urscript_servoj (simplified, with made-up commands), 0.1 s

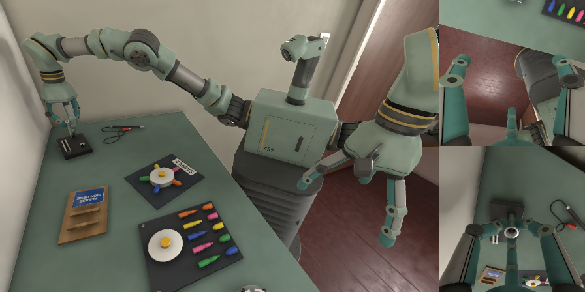R joints 143 38 118 52 -11 95 -47, 319 -723 928, 0 1 -100, -62 79 1, 16, tips 0 -17 147, 13 8 147, -13 8 147. L joints 130 25 -93 87 -103 133 -73, 438 112 1056, 0 0 -100, 0 -100 0, 142, tips 0 82 147, 71 -41 147, -71 -41 147. Torso joints 158. Base. Camera 770 -53 1324, -80 -22 -57, -32 94 10
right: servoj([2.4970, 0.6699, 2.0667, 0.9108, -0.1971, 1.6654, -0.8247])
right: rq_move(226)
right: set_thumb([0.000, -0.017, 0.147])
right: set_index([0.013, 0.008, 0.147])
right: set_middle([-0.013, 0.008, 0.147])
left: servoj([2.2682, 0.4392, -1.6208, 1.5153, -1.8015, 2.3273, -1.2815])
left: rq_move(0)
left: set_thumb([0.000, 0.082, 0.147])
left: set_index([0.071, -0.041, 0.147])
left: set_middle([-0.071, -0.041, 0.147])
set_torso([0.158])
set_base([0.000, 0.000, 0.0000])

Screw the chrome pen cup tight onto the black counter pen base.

right: servoj([2.5021, 0.6630, 2.0623, 0.9267, -0.1858, 1.6467, -0.8117])
right: rq_move(252)
right: set_thumb([0.000, -0.006, 0.141])
right: set_index([-0.001, -0.001, 0.138])
right: set_middle([0.000, 0.000, 0.139])
left: servoj([2.2684, 0.4400, -1.6205, 1.5163, -1.8014, 2.3272, -1.2812])
set_base([0.000, 0.000, 0.0005])
